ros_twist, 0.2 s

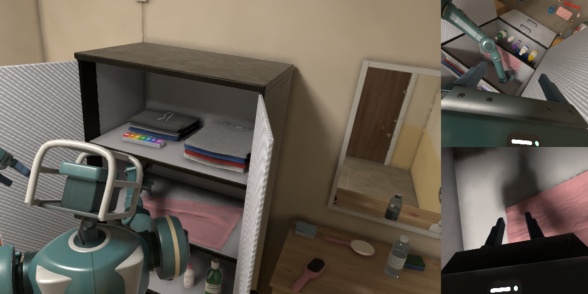R 719 -276 873, 40 -31 -86, -64 -76 -2, 43. L 363 187 1213, 11 -62 -78, 61 66 -44, 110. Camera -732 6 1799, 83 -38 -41, -38 -92 8

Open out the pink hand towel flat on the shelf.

right_twist: {linear: {x: 0.076, y: 0.000, z: -0.075}, angular: {x: -0.29, y: -0.34, z: 0.45}}
right_gripper: {position: 0.043}
left_twist: {linear: {x: 0.000, y: 0.000, z: 0.000}, angular: {x: 0.00, y: 0.00, z: 0.00}}
left_gripper: {position: 0.110}
